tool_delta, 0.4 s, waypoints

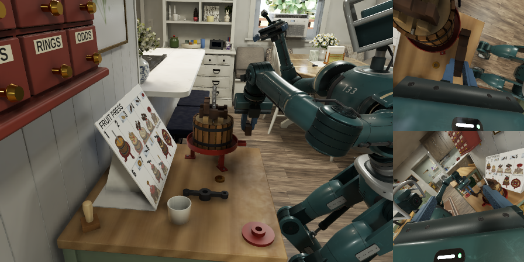R 301 104 1268, -38 7 -92, -83 41 37, 110. L 177 362 894, -1 91 40, 100 0 2, 19. Base. Camera 550, 1 40 92, 100 -2 0

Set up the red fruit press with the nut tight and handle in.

R500500500500500500500 L567456454497500506481 B500500500
